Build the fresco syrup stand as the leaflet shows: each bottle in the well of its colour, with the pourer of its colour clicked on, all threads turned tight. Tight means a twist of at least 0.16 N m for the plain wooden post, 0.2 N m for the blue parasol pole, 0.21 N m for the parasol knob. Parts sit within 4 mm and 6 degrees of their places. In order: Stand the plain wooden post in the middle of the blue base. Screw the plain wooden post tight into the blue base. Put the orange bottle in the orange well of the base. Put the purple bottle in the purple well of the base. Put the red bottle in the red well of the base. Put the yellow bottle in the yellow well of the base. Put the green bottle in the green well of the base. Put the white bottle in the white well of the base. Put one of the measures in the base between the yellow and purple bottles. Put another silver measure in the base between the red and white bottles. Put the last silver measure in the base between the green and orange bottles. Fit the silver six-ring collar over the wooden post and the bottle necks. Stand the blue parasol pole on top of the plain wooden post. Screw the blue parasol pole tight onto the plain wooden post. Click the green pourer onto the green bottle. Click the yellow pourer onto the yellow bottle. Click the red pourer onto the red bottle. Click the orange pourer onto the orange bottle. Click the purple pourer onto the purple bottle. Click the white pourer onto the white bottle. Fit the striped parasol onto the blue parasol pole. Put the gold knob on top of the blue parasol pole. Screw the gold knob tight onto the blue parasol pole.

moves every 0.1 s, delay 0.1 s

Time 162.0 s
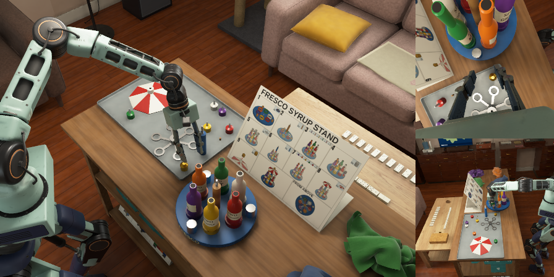C549 R481763471517596476419500441052e388660487

R481509537507485507500
R482509537507485507500
R482510538507485507500
R484509536506486507500
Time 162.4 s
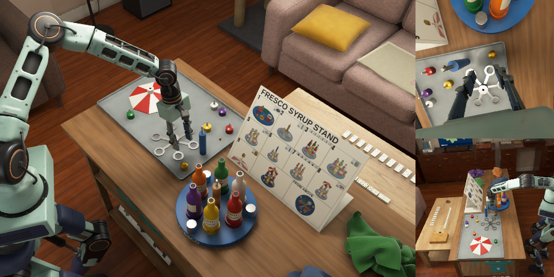C549 R472767487511599490435499424052e388655485

R486508530505488507500e506502499
R488507525504490506500
R491505517503493504500
R495503511502496502500
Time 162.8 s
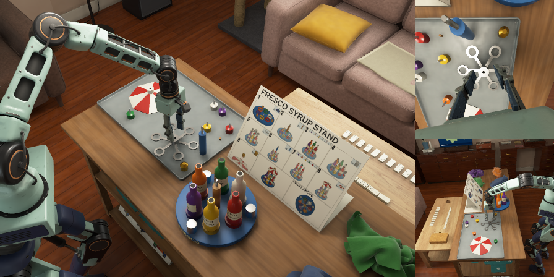C549 R465771502501600499452500413053e391655484

R498501505501498501500
hold
hold
hold
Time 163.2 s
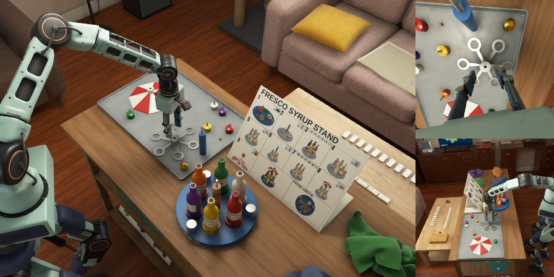C549 R464772504500600500454500411053e391656484

hold
R500511499
R500522499
R500524499
R500521500
